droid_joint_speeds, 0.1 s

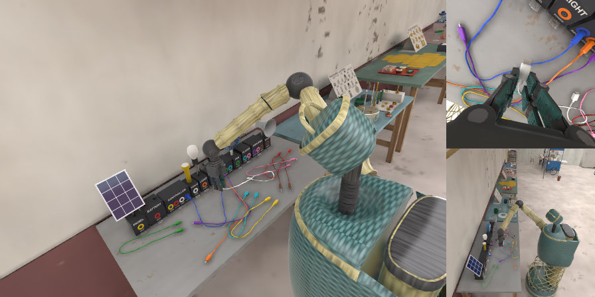R joints 128 22 48 106 -59 -61 44, 701 -38 124, -1 -2 -100, 30 -95 1, 17. Torso joints 548. Base. Camera -154 532 976, 68 -51 -52, -66 -74 -14

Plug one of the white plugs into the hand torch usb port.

[-0.21, -0.36, -0.07, -0.40, 0.11, 0.15, 0.56, 1.00, 0.002, 0.000, 0.000, 0.00]
